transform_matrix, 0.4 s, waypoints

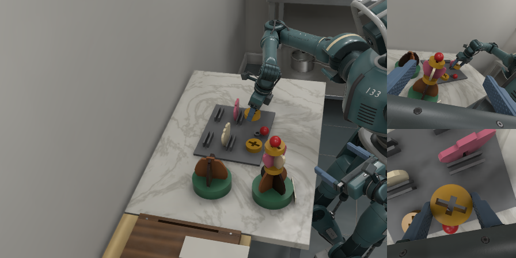R 377 -280 93, 22 -19 -96, -68 -73 -1, 62. L 360 256 318, 27 -96 -7, -94 -28 18, 110. Base. Camera 931 1029 1206, -18 -75 -64, -96 29 -7
right matrix: 0.699 -0.681 0.217 0.377 -0.655 -0.732 -0.188 -0.280 0.287 -0.011 -0.958 0.093; gripper: 0.062
left matrix: 0.194 -0.944 0.267 0.360 -0.017 -0.276 -0.961 0.256 0.981 0.182 -0.070 0.318; gripper: 0.110
base: 0.000 0.000 0.000

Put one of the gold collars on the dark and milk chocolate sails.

right matrix: 0.871 -0.410 0.271 0.481 -0.397 -0.912 -0.103 -0.184 0.289 -0.017 -0.957 0.142; gripper: 0.061
